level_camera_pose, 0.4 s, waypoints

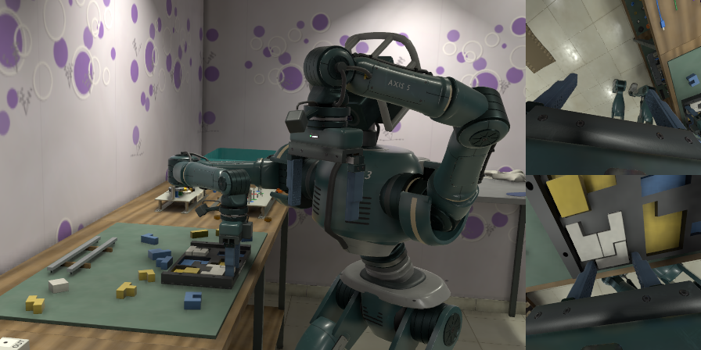R -59 458 1354, 0 100 0, 14 0 99, 57. L 97 192 878, 0 100 0, -66 0 75, 110. Base. Camera 499, 1 17 99, 100 -3 0
R485615589500600500514500599057 L524548469500600500434500575110 B500500500

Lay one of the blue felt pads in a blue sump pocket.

R485610587501600500515500599066
